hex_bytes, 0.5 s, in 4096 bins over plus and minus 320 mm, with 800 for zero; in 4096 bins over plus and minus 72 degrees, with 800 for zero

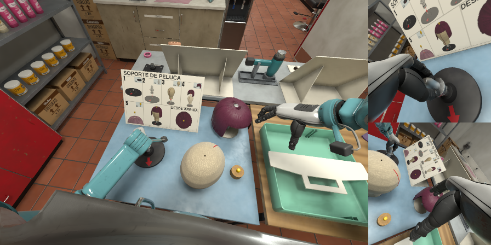R 276 385 245, 0 100 0, -57 0 82, 96, tips 15 -12 123, 21 106 124, 4 106 125. L -183 620 331, 1 100 1, 48 0 -88, 21, tips 15 -28 125, 21 -64 126, 4 -64 126. Base. Head 10 54. Camera 711, 0 81 59, 100 0 0

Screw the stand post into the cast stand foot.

8008008008008008000008008008008008008008008008007FF80280080380264AF828027CA7F18018267F38008157F5800800800800800
